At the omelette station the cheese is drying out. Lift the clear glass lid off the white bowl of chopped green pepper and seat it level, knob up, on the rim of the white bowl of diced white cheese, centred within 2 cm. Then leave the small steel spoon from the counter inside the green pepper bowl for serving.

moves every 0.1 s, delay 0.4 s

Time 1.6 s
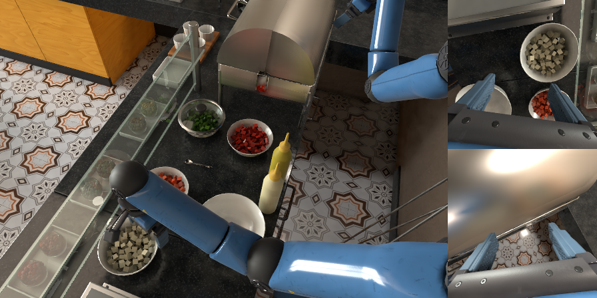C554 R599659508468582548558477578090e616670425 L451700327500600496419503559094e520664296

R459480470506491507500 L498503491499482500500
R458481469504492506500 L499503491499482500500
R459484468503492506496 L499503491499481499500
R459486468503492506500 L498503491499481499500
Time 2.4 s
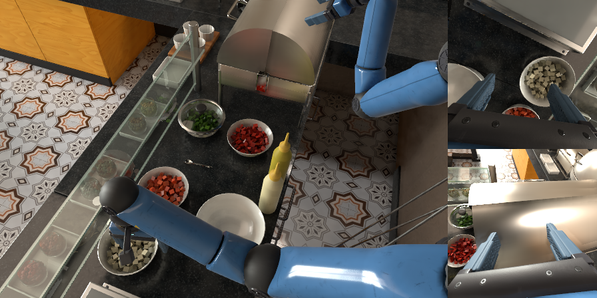C554 R566642483442564551543471585083e607675417 L449703319505600494400505508094e519664293

R458498466499493504497 L499502492500481499500
R459503467498494503500 L499502492499482499500
R459509467498495503500 L498502492499482499500
R460515470497495503500 L498502492499482499500
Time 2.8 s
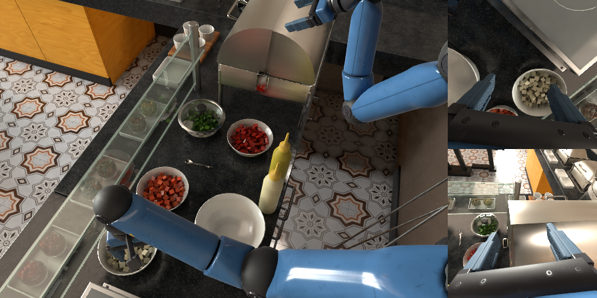C554 R547638468433559545535472589083e599676413 L449705315508600494402506479094e517663291

R462522473496496503500 L499502492499481499500
R465530478496497503497 L500502493500481499500
R469537484496498502496 L499502493500482499500
R474543491495499501500 L499501493499482498500
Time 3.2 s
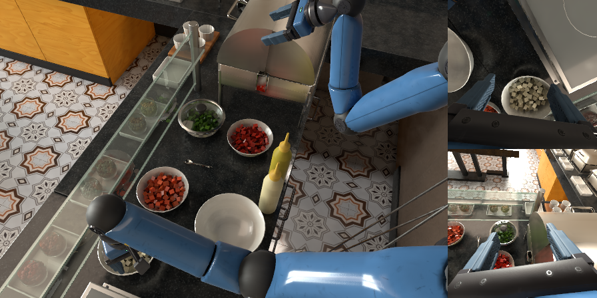C554 R528641454427557538529476593080e591679404 L448706312511599496413507452094e516663289

R478546496495500502500 L499500493499482498500
R481549501495501502500 L499501493500481498500
R483550504495502501500 L499501494500481498500
R485550506495502501500 L499500494500482499500
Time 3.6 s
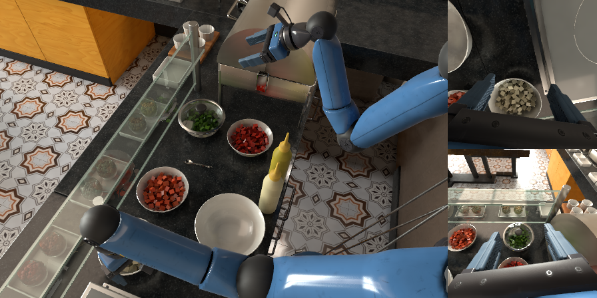C554 R511658445424557530526484595076e594684390 L447707308514599499433509426094e515662287

R486550508495502501496 L499500493500482498500
R485549510495502501500 L499501493500482498500
R484548511496502501495 L499500493500482498500
R482545511497502501500 L499500493500481497500
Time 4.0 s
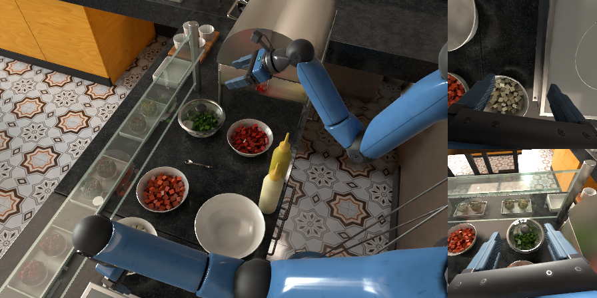C554 R503680446423558527528492596076e599686383 L447707305516599503457510410094e514662284

R480541511498502501500 L499500493500481497500
R481534510 L499500494501482498500
R483525508499501500500 L499499494501482498500
R489515505 L499498493501482497500
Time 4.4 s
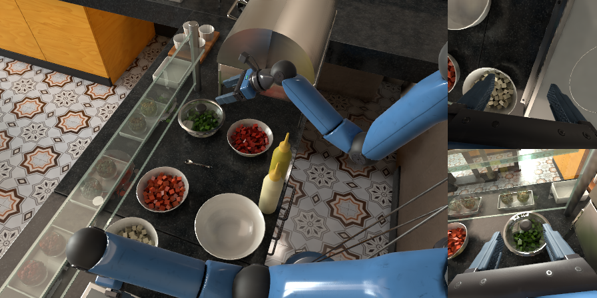C554 R495701450423559526531498595071e598686384 L446707302518598508485511402094e513662281

R496505503 L499499493501482497500
L499499493501482498500
L499498493501482498500
L499498494502481497500
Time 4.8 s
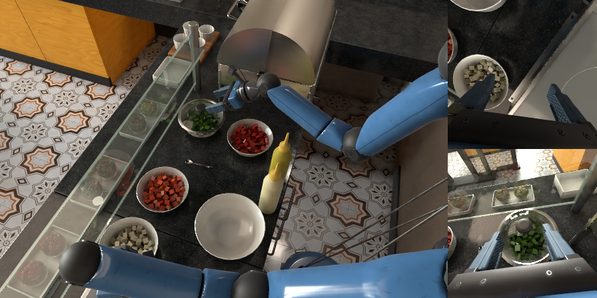C554 R488712453423559526532500595071e595685386 L446707299519597514510512401094e513662279

L498498494502481497500
L498499495501487498500
hold
hold
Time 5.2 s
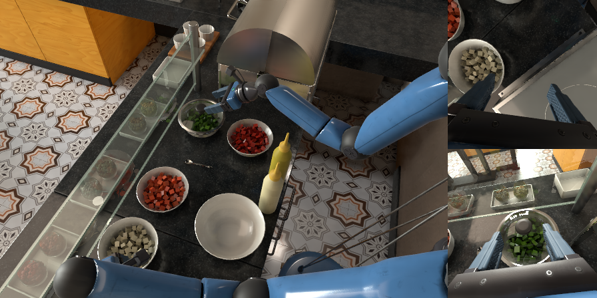C554 R487713453423559526532500595071e594685387 L445707296518596522542513410094e513663275

L501499500500499500500
L500498498501492499500
L498498495502485498500
L498498493502482498500
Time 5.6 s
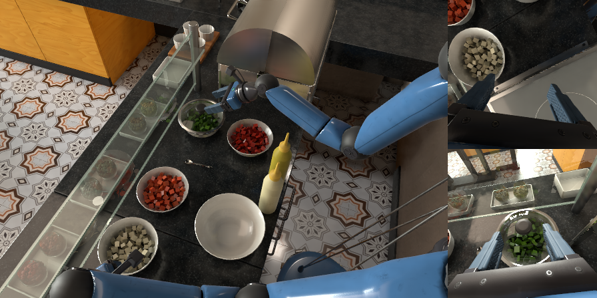C554 R487713453423559526532500595071e594685387 L444707295517595525552512416094e513663274

L498498492503482498500
L497497492503482498500
L497497493503481498500
L497497493503481498500
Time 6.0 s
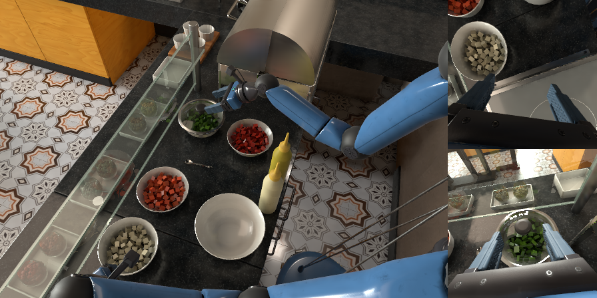C554 R487713453423559526532500595071e594685387 L444706293514595530568513428094e514664272

L497497493503482498500
L497497493503482498500
L497497493503482499500
L496497492504482499500
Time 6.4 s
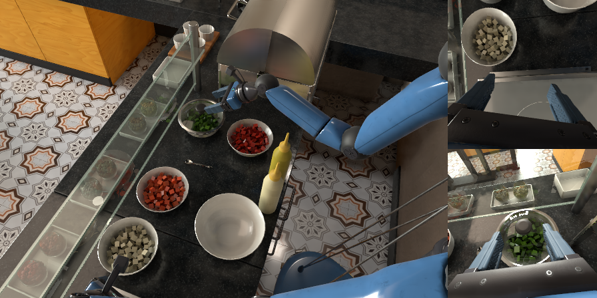C554 R487713453423559526532500595071e594685387 L442705290508593536584513448094e516666269

L496497491504482499500
L496497491504482499500
L496496492504482499500
L496496491504482499500
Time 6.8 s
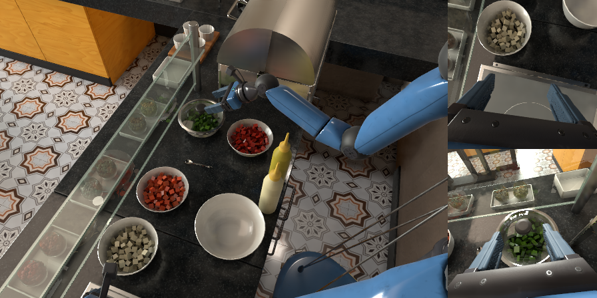C554 R487713453423559526532500595071e594685387 L441703286498590543597513478094e519669266

L496497491504482499500
L495497491504482500500
L495496490504482500500
L496496490505482500500
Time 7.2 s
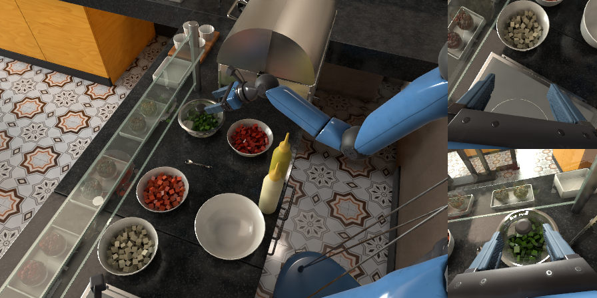C554 R487713453423559526532500595071e594685387 L439702283487588546599511506094e523671263

L495496489505482501500
L495496489505482501500
L495495489505482501500
L495495488505482501500
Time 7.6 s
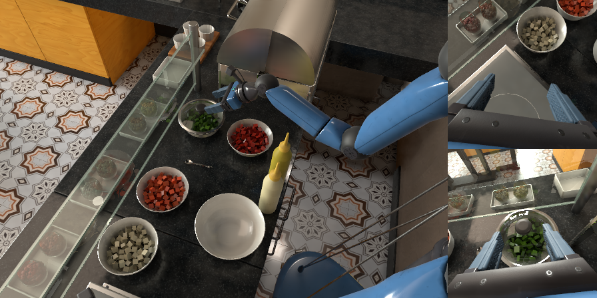C554 R487713453423559526532500595071e594685387 L436700278474585547593509534094e527674262

L494496487505482502500
L494496487504482502500
L495496487504482502500
L495495487505483503500
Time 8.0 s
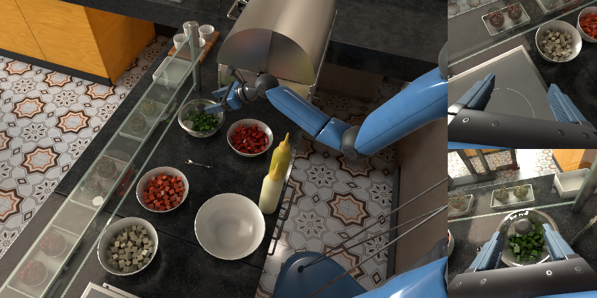C554 R487713453423559526532500595071e594685387 L434699273461581544580507560094e532677261

L495495487505483503500
L494495487504483503500
L495496488504484503500
L496496489503487503500
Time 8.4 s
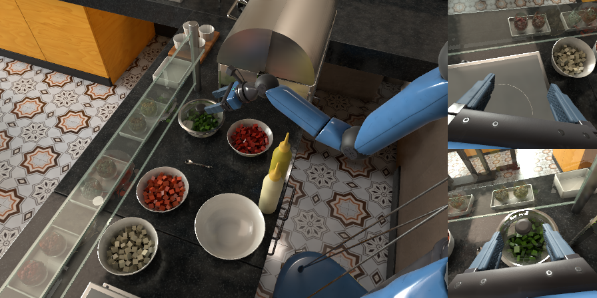C554 R487713453423559526532500595071e594685387 L431697267447576537560504580094e536679261

L497497492502490502500
L499499496501495501500
L500499499
hold
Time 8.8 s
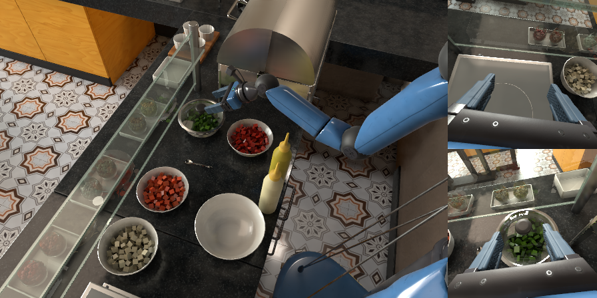C554 R487713453423559526532500595071e594685387 L429695262437572528541501591094e539680261

hold
R491507503
R482515506
R479519507
R480519507500500500485
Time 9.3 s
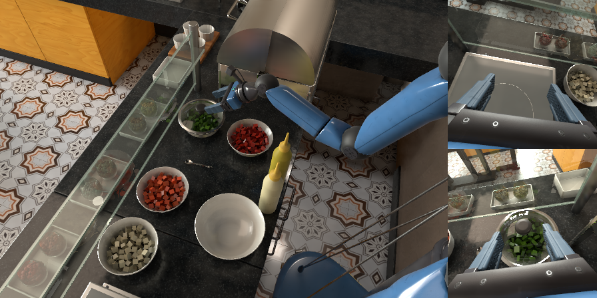C554 R487713453423559526532500595071e594685387 L429694261434571525535500594094e541681261

R484516505
R489512503
R495507501
hold
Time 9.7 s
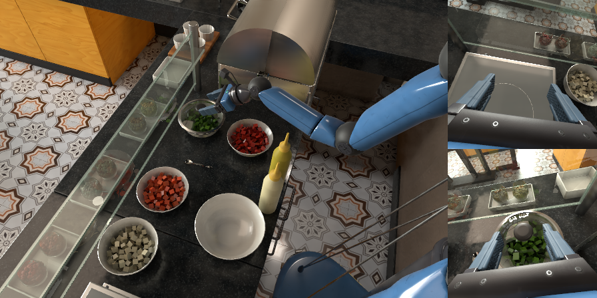C554 R480719456423559526532500595071e587682392 L429694261434571525536500593094e541681261

R501499500
R500499501500500500460
R500500501500500500460
R500500500500500500460
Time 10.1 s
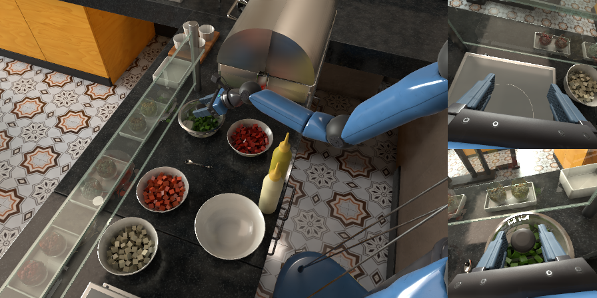C554 R476724457423559526532500595056e584680393 L429694261434571525536500593094e541681261

R500500500500500500490
R500500500500500500490
R500500500500500500490
hold
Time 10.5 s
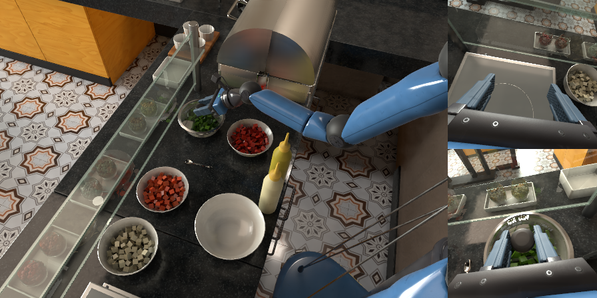C554 R476724457423559526532500595041e583680393 L429694261434571525536500593094e541681261

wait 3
R502491498
R504481495500499500500
R506471489500497500500
R509465480500495500500
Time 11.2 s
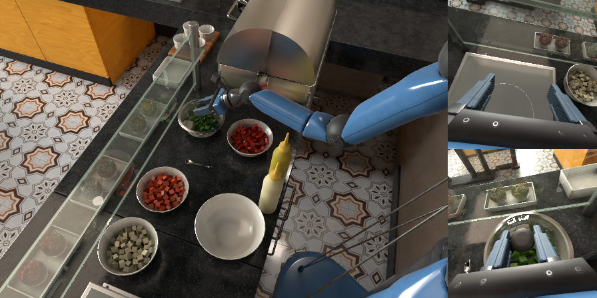C554 R476724457423559526532500595040e583680393 L429694261434571525536500593094e541681261

R510462470501492501500
R509463461500490501500
R508465456500490501500
R506467453500489501500
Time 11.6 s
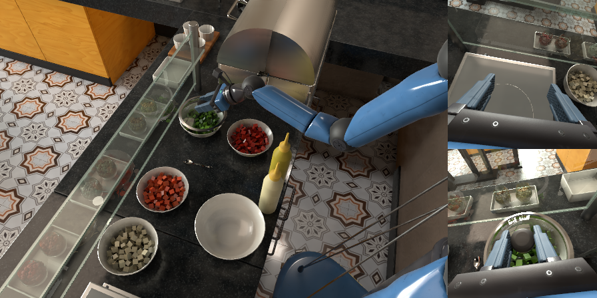C554 R478713452423560522528500596040e587682390 L428695261434571525536500593094e540681261

R503471451500489500500
R500473449500489500500
R497475448500490501500
R494477447500490501500
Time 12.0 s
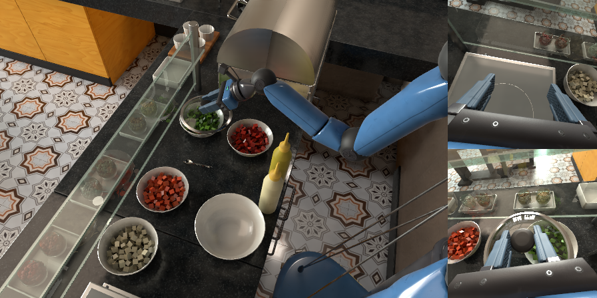C554 R482698434420559511513500599040e593685384 L429694261434571525536500593094e541681261

R491480446500491500500
R489482446500491500500
R487484447499492501500
R484486448499493501500
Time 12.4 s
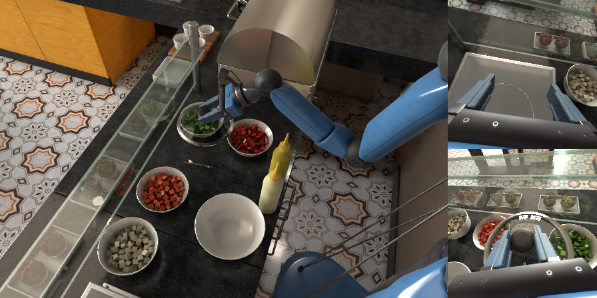C554 R481688414419559500500500600040e594686381 L429694261434571525536500593094e541681261

R482488448500493500500
R482490448500493500500
R481492448500493500500
R479493449500493500500
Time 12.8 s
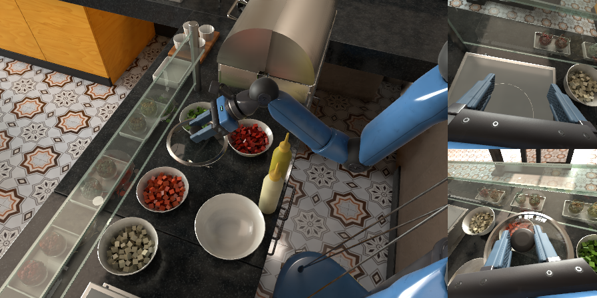C554 R475681388420559489487500599040e589685376 L429694261434571525536500593094e541681261

R477495451500494501500
R475499451499494501500
R473505454500495500500
R471510457500495500500
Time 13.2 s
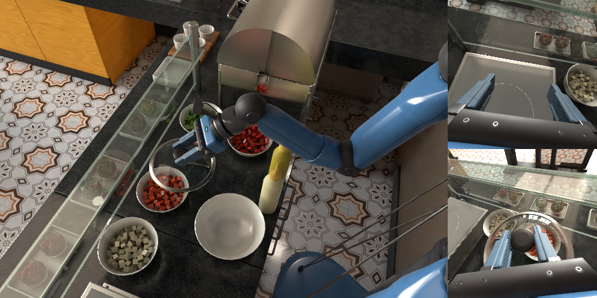C554 R467678368421559482478500597040e583683373 L429694261434571525536500593094e541681261

R470518462500496500500
R470527468500497500500
R471535476500499501500
R473540483500501501500
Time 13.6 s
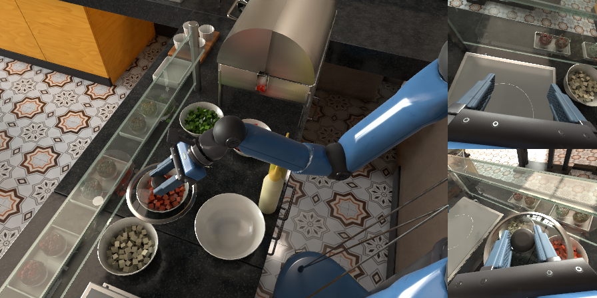C554 R454679347423559476470500595040e573679367 L429694261434571525536500593094e541681261

R477542490500502500500
R479540494500503500500
R481532495
R485522497500501500500
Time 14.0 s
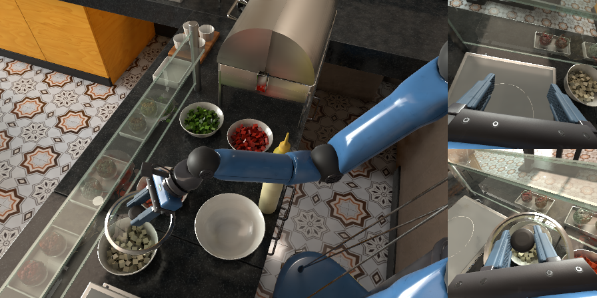C554 R441693333424559473467500594040e564673362 L429695261434571525536500593094e541681261

R492511500
hold
hold
hold
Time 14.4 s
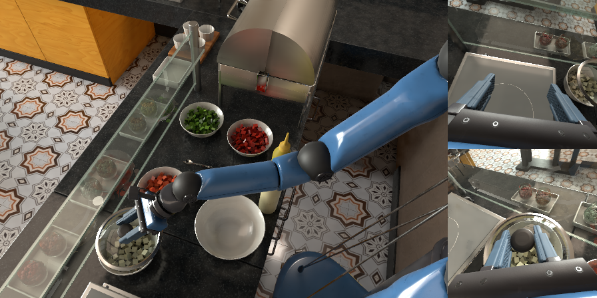C554 R430710329423559475469500595040e554665358 L428695261434571525536500593094e541681261

hold
hold
R497505500
R495510499
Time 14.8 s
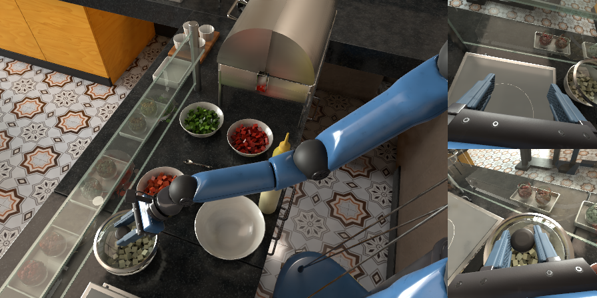C554 R430711329423559475470500595040e553664358 L429695261434571525536500593094e541681261

R497513499
R498512499
R500511500
R501507500
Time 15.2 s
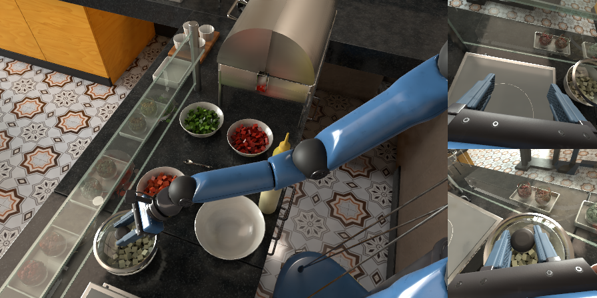C554 R428713330423559476470500595040e551662358 L429694261434571525536500593094e541681261

hold
R501501501
hold
hold
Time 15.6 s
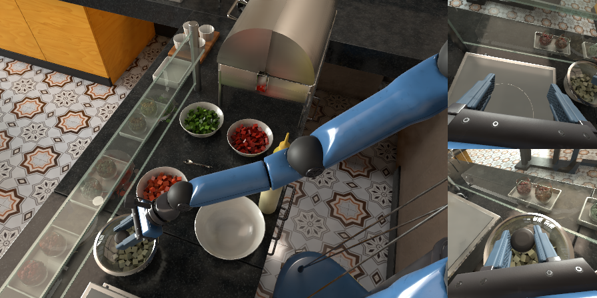C554 R428718329423559476470500595040e548659357 L428695261434571525536500593094e541681261

R501502500500500500524
hold
hold
hold
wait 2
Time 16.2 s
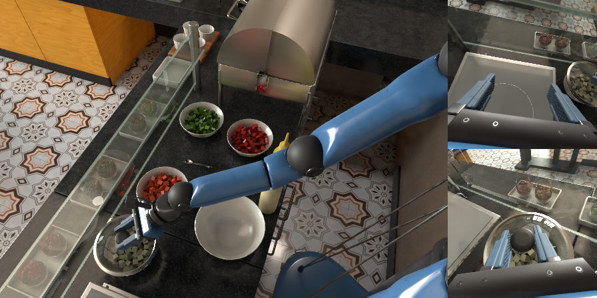C554 R428718329423558475470500595040e548659357 L429694261434571525536500593094e541681261

hold
hold
hold
R500499500
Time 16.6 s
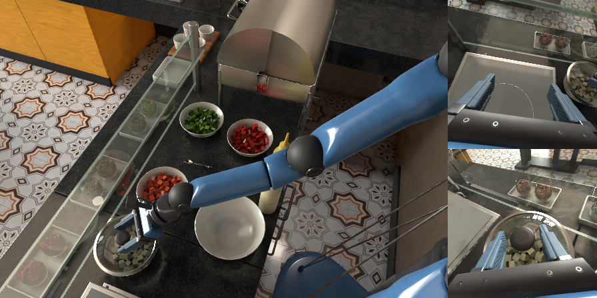C554 R428719329423559475470500595064e548659357 L429695261434571525536500593094e541681261

hold
R500499500
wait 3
R508490503500500499500
R517480506501499497500
R524478512503496491500
R529480517505493483500 L501499500
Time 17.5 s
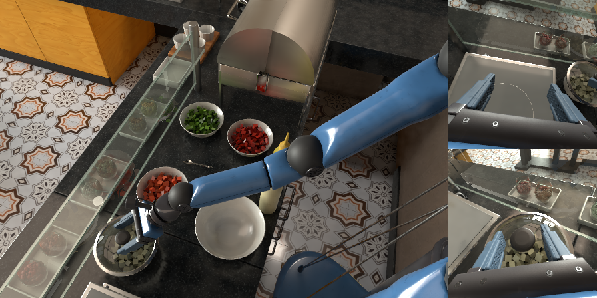C554 R428719329423559475470500595064e548659357 L429694261434571525536500593094e541681261

R533490522507494477500
R536502526509496474500
R540513529509498473500
R543519534509500473494
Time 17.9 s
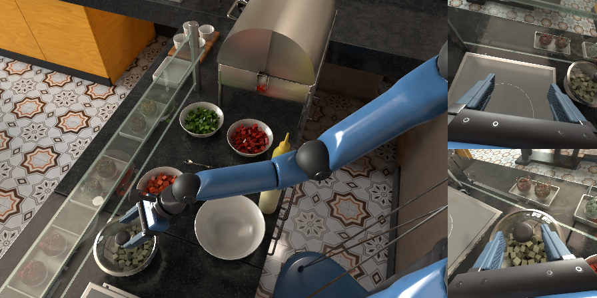C554 R434712332428564475467500595064e555667360 L429694261434571525536500593094e540681261

R541522538508503474500
R536522541507505476489
R530521545504506480500
R523519549501507484490
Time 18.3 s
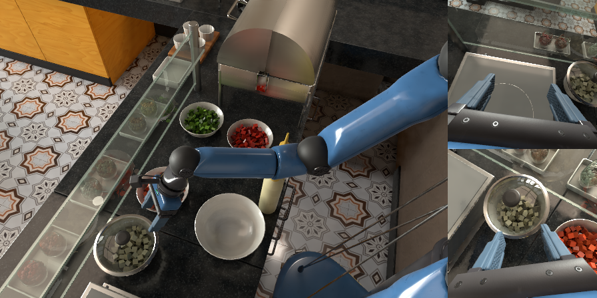C554 R453713345462591481462503593064e555666364 L428695261434571525536500593094e540681261

R517515551500509489500
R511512552499510493495
R508511553498511496500
R505508553499512500494
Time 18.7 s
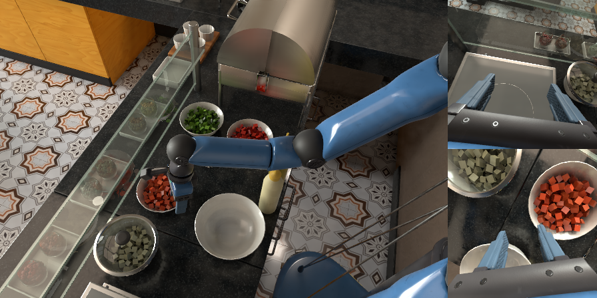C554 R467721361489599490470506595053e553665368 L429694261434571525536500593094e540681261

R503507554501512502500
R502508553502512504500
R501512550503511504500
R502518544505510503500
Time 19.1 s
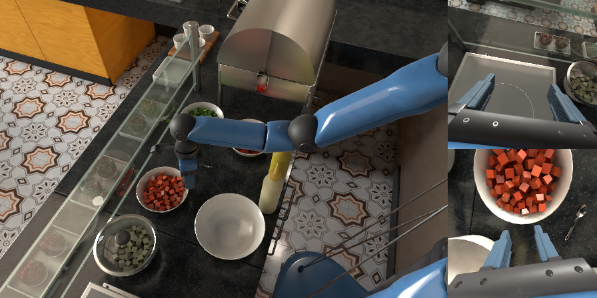C554 R472728387500599488488512599037e552663382 L428695261434571525536500593094e540681261

R500521528504507503500
R499523511502503502500
R499515503
R500505500
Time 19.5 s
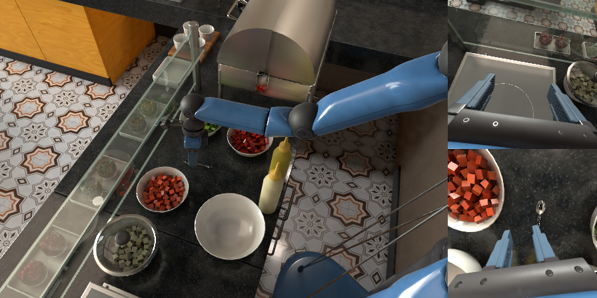C554 R474732407494599491503510599036e553662389 L429694261434571525536500593094e540681261

R501500499501500500500
hold
R501501499500500500497
R504506496500501500500
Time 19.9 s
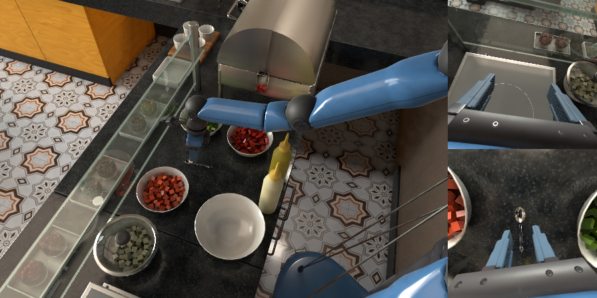C554 R473741415491599495510506599036e551659392 L428695261434571525536500593094e540681261

R507512492
R507516492500501500500
R506518494
R503517497500501500497
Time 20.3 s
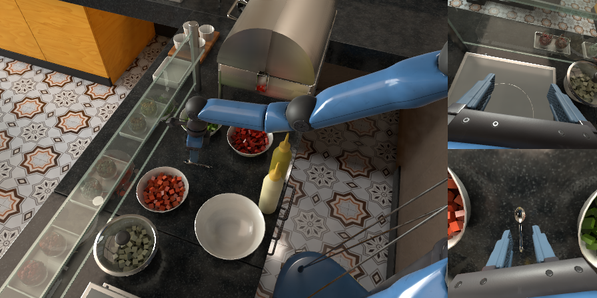C554 R474741415491599496510505599036e552661391 L429694261434571525536500593094e540681261

R501513499
R500507500
hold
hold
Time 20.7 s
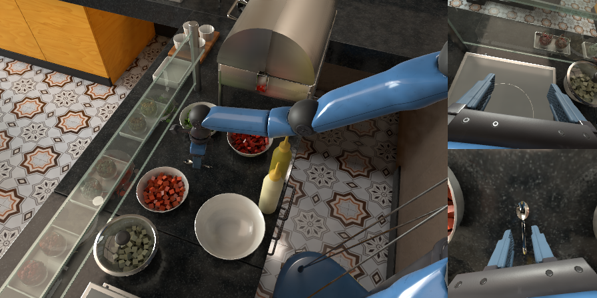C554 R477748412491599496511505599033e553662390 L429694261434571525536500593094e540681261

R500502500500499500497
hold
R500502500499500501497
hold
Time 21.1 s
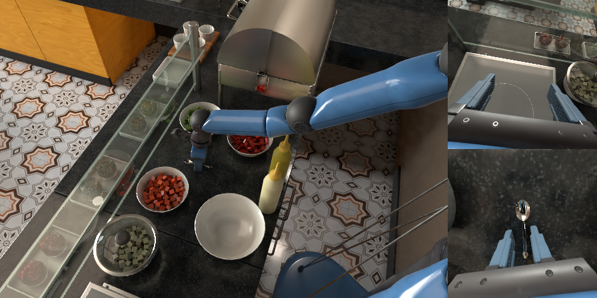C554 R477751412491600496512505599030e551660391 L429694261434571525536500593094e541681261

R500502499500500500497
hold
R500502499499500500497
hold
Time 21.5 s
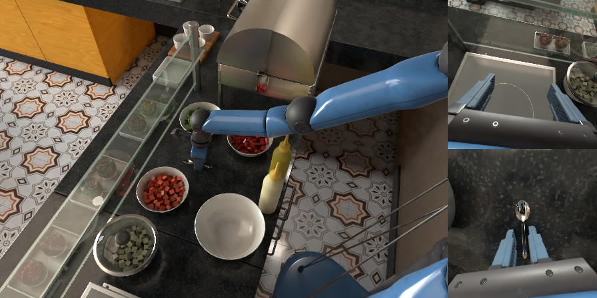C554 R477751412491599496512505599024e551660391 L429694261434571525536500593094e541681261

R500501499499500500497
hold
R500501499500500500497
hold
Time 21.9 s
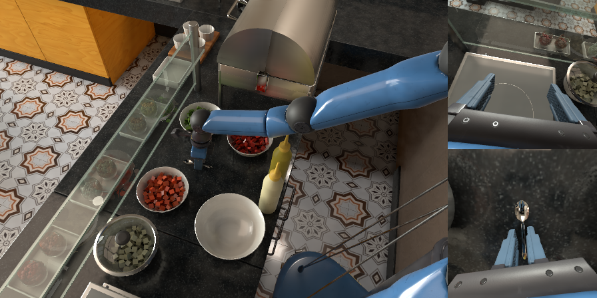C554 R477751412491600496512505599019e551660391 L429694261434571525536500593094e540681261

R500501499499500501497
hold
R500501499500500500497
hold
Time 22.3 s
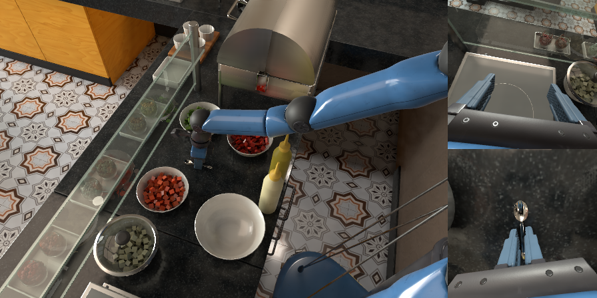C554 R477751412491600497512504599014e551660391 L429694261434571525536500593094e540681261

hold
R501501499499500500500
hold
hold
